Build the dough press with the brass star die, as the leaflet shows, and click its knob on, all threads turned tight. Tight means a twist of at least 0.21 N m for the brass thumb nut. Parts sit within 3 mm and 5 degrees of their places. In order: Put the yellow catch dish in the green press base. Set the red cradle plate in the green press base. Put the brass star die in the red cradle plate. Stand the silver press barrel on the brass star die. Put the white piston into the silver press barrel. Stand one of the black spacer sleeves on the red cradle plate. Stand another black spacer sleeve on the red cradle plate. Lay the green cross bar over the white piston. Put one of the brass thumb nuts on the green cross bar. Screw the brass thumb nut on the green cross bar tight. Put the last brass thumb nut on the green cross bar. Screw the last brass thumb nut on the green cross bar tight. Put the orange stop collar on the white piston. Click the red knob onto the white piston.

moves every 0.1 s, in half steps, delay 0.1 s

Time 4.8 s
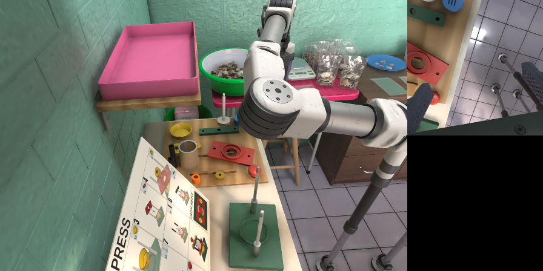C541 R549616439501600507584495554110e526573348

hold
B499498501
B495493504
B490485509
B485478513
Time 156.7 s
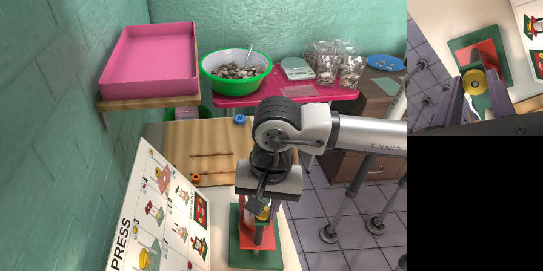C541 R524624327500600500408500540029e614569313

R500500500499618502500
R500500500499618502500
R500500500502616501500
R500500500502616501500
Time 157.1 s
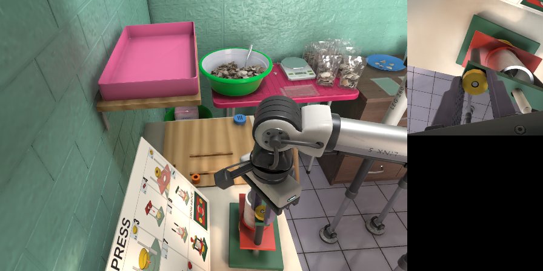C541 R524624327500600500468500595029e613573312

R500500500502616501500
R500500500502616501500
R500500500502616501500
R500500500502618501500
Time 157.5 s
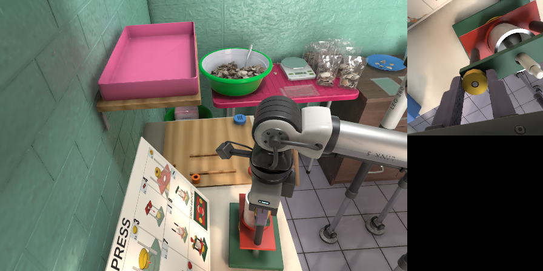C541 R524624327500600500549500587029e613577312

R500500500502618501500
R500500500500616500500
R500500500500616500500
R500500500500616500500
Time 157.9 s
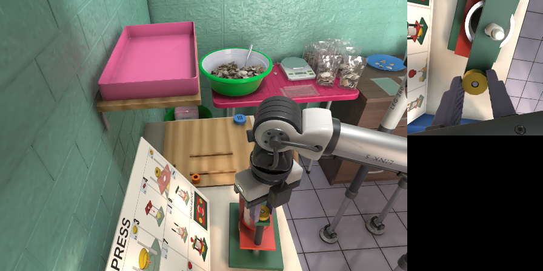C541 R524624327500600500598500522029e612580311

R500500500500616500500
R500500500500616500500
R500500500500618500500e499488502
R500500500500618500500
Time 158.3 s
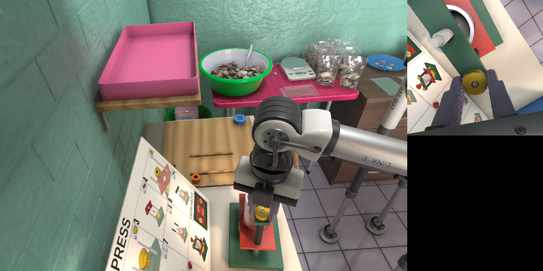C541 R524624327500600500582500442029e612580311

R500500500500616500500
R500500500502608501500
R500500500502574501500
R500500500500536500510
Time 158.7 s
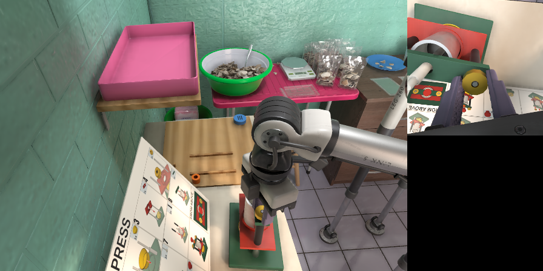C541 R524624327500600500524500403029e612581311

R500500500500512500509
hold
hold
hold
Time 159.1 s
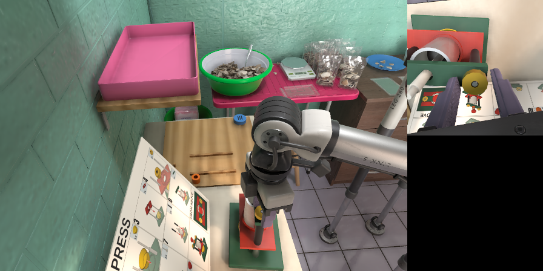C541 R524624327500600500518500402038e612581311

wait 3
R500500500500454500500
R500500500500408500500
R500500500500384500500
R500498500500384500500
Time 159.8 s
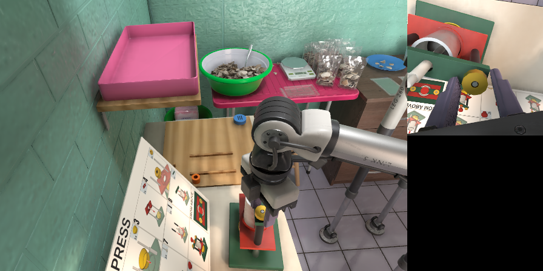C541 R524624327500600500557500418038e612580311

R500498500500384500500
R500500500500384500500
R500500500500384500500
R501500498500384500500
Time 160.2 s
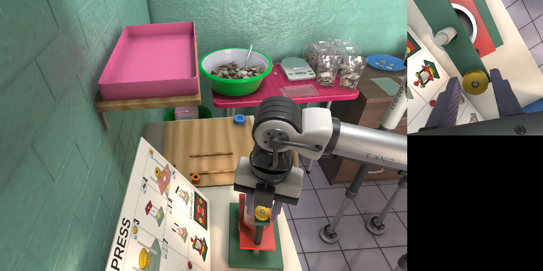C541 R524624327500600500599500487038e613576312

R500500500500382500500
R500500500500382500500
R500500500500384500500
R500500500500384500500
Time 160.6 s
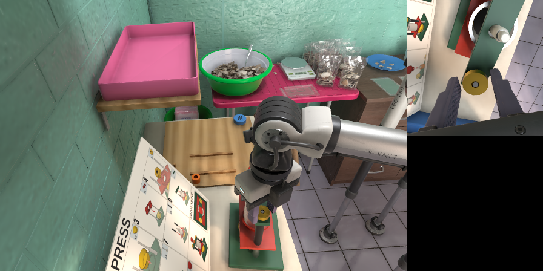C541 R524624327499600500576500565038e613573312

R500500500501384498500
R500500500500384500500
R500500500500384500500
R502498501500384500500
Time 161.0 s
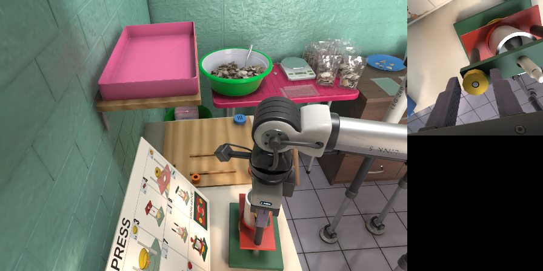C541 R524624327500600500503500600038e614568313

R500500500500384500500
R500500500500384500500
R500500500500384500500e501492503
R500500500500384500500e498504499
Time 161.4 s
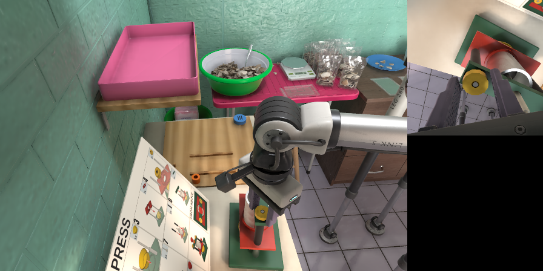C541 R524624327499600500428499569038e614564315

R500502500501384498500
R500500500501382498500e499496502
R500498500500382500500e499506497
R500500500500390500500
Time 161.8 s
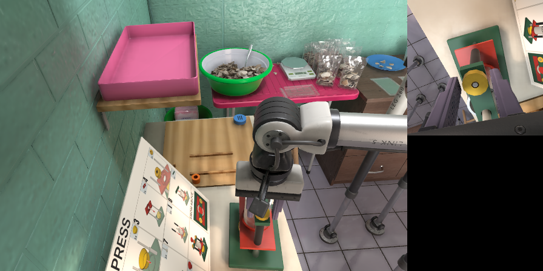C541 R524624327500600501400500492038e614565315

R500500500500420500500
R500500500498456499500
R500500500500482500500
hold
